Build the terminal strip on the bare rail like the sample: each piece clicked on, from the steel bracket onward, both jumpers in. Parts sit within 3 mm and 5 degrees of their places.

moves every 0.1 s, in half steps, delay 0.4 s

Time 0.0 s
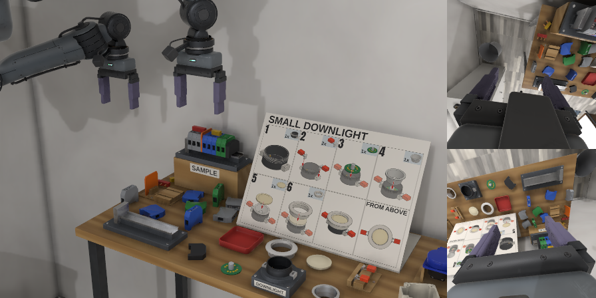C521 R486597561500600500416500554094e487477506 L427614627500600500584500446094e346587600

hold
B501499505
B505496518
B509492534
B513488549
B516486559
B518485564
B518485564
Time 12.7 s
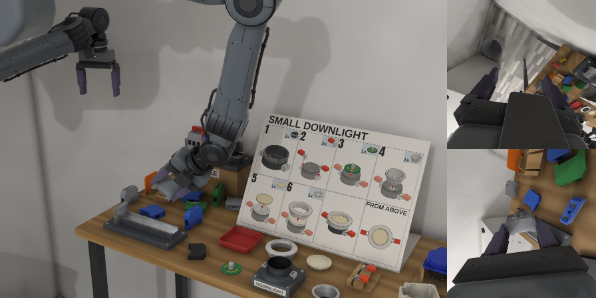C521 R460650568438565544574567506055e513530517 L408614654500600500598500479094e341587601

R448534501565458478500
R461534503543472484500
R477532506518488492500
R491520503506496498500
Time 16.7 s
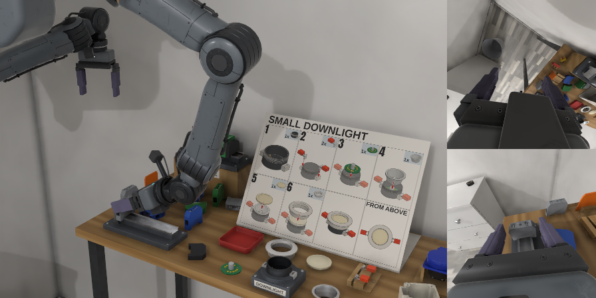C521 R436658570423543546553505584070e504553514 L408614654500600500598500479094e341587601

R494476546456478464500
R498502545467478452500
R500528544479482444500
R503546547490486440500
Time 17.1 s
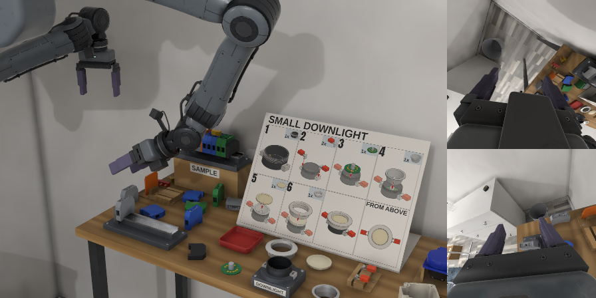C521 R434639579420556521546534582070e513538524 L408614654500600500598500479094e341587601

R505564547501490439500
R507576546509492438500
R503580541512494441500e444566573
R504576537515496449500e448550566
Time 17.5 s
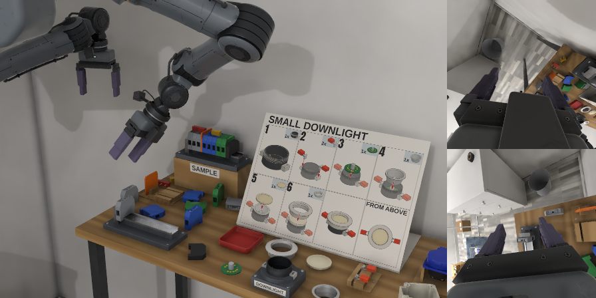C521 R434639588443582493547540579070e509551536 L408614654500600500598500479094e341587601

R503560522510498467500
R500540506504498486500
R499522498
hold
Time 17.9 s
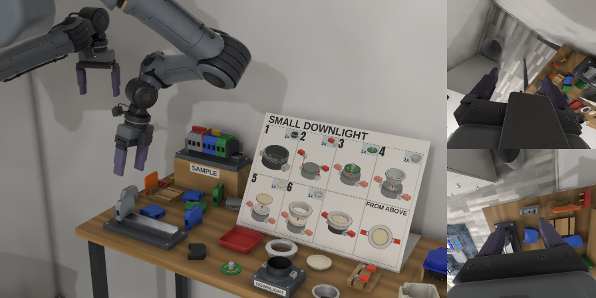C521 R435654598485599495555512582070e498568552 L408614654500600500598500479094e341587601

R498502501
hold
hold
hold
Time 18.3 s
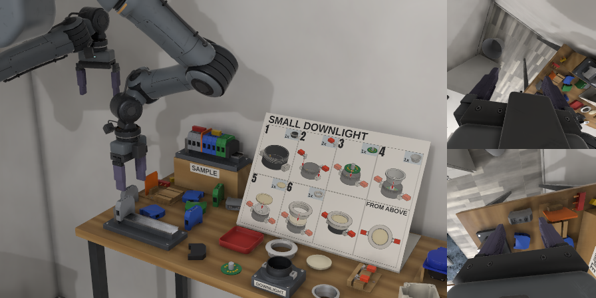C521 R436663601500600500555500583070e493573557 L408614654500600500598500479094e341587601

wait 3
R498516501
R498530501
R499536498
R499534498
R500526500
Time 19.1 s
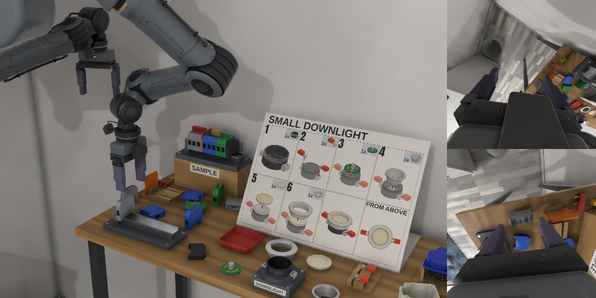C521 R436664601500600500555500584070e493573557 L408614654500600500598500479094e341587601

R501518502
R500510500
hold
hold
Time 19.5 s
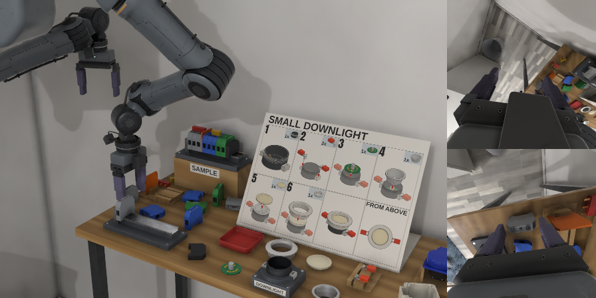C521 R435671601500600500555500584070e491575556 L408614654500600500598500479094e341587601

R502500499500500500460
R502500499500500500460
R500500500500500500460
hold
R500500500500500500460
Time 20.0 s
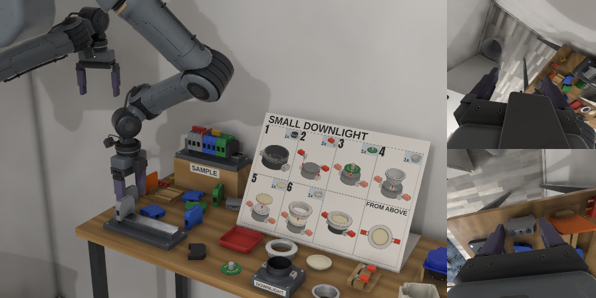C521 R435673601500600500555500584070e490576556 L408614654500600500598500479094e341587601

R500500500500500500460
R500498500500500500490
R500486500500500500490
R503470495500500500490
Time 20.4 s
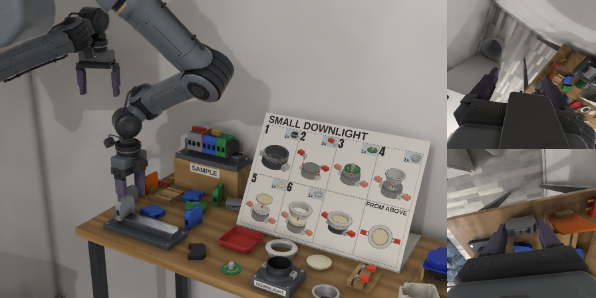C521 R436673601500600500555500584056e490576556 L408614654500600500598500479094e341587601

R508448478
R512428460
R515420444
R518422433e544450475
